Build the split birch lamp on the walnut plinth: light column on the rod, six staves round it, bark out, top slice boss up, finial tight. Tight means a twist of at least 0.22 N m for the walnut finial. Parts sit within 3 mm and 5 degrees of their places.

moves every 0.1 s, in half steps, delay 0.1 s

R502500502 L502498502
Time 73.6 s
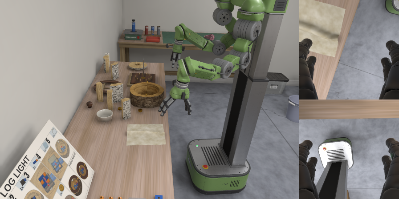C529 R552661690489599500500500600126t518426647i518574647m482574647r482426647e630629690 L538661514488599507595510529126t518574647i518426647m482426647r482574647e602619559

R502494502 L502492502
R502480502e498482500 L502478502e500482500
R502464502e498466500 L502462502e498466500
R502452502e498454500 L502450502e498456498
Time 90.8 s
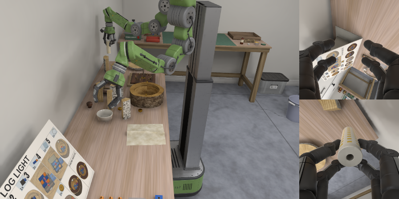C529 R423642755499600501423498563023t518482646i518520646m482505641r482495641e485603713 L455633482460581457588547507051t518533647i518467647m482467647r482533647e527616561

R541462506508502511500e535504489
R531480508510502517500e542522482
R523492509515504522500
R517500510520504528500
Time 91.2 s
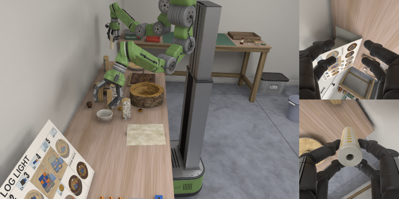C529 R429637757489599508424486564023t518482646i518520646m482505641r482495641e492605711 L455633482460581457588547507051t518533647i518467647m482467647r482533647e527616561

R514500512522504531500
R514500512523506533500
R514500512525506533500
R514502510525504533500
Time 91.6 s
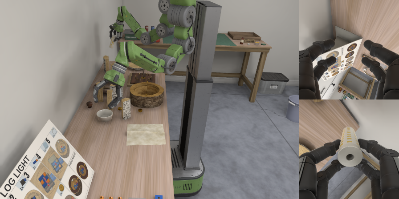C529 R431637760464589527435455561023t518482646i518520646m482505641r482495641e505621703 L455633482460581457588547507051t518533647i518467647m482467647r482533647e527616561

R514502510522504529500
R513500508519506524500
R509500507514504516500
R507500507508502511500
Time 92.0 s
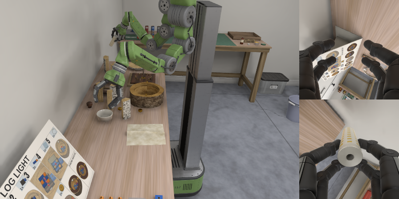C529 R433637762451577540446437555023t518482646i518520646m482505641r482495641e515629696 L455633482460581457588547507051t518533647i518467647m482467647r482533647e527616561

R505498505503502504500
R505498503500502498500
hold
hold
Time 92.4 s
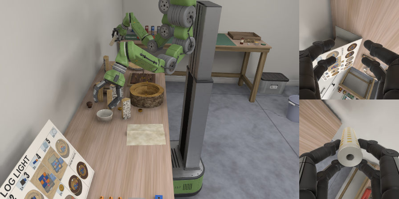C529 R433637763450576541447436556023t518482646i518520646m482505641r482495641e515629696 L455633482460581457588547507051t518533647i518467647m482467647r482533647e527616561

hold
hold
hold
R502500502
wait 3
B499502500
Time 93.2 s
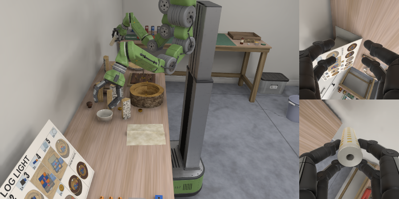C529 R433637764450576541447436556023t518482646i518520646m482505641r482495641e515629696 L455633482460581457588547507051t518533647i518467647m482467647r482533647e527616561

B497508500
Rt500530485i500455472m500474483r500526483 B494516500
B490524500
B487533500
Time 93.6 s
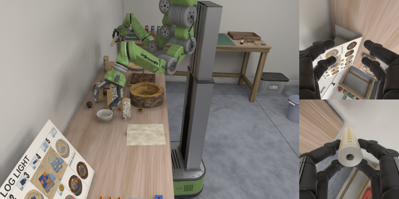C529 R436638759451577541447436556023t518481646i518520646m482505641r482495641e518629690 L457633478460581456588547507051t518533647i518467647m482467647r482533647e530616555

B484541500
B481547500
B479552500
B478556500
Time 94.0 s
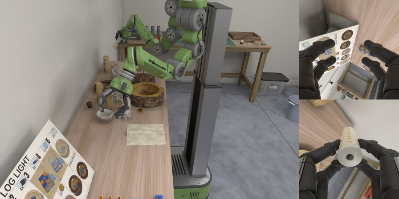C529 R446637739450576541447436556023t518481646i518520646m482505641r482495641e528629671 L468633457460581457588547507051t518533647i518467647m482467647r482533647e539616536

B477559500
R502498500 B475562500
B475563500
B475563500
